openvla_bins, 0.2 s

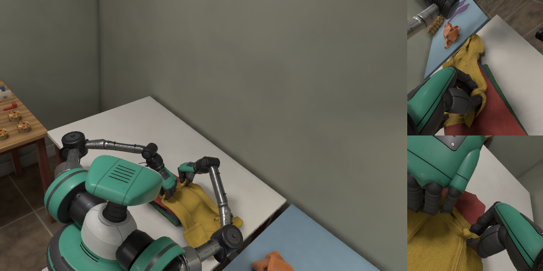R -95 220 1516, -18 77 61, -77 -49 40, 3, tips 15 28 124, 21 46 124, 4 47 125, -13 48 121, -28 49 109. L -175 265 1433, -11 73 68, -78 -49 39, 0, tips 18 -44 123, 20 -62 124, 5 -53 128, -13 -51 122, -27 -53 110. Base. Camera 1197, 18 -77 -61

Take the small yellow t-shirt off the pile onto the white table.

130 125 125 128 128 128 0 128 128 128 128 128 128 128 128 128 128 128 128 128 128 128 128 125 126 128 128 128 0 128 128 128 128 128 128 128 128 128 128 128 128 128 128 128 128 128 128
